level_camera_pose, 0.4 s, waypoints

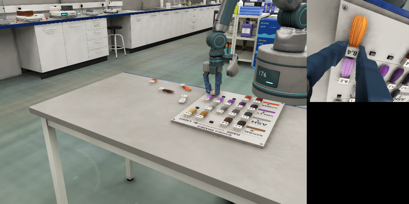R 305 447 1177, 8 100 -6, 83 -10 -55, 25. Base. Camera 478, 0 39 92, 100 0 0
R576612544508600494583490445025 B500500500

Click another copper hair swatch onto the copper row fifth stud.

R576615544508600494583490445000
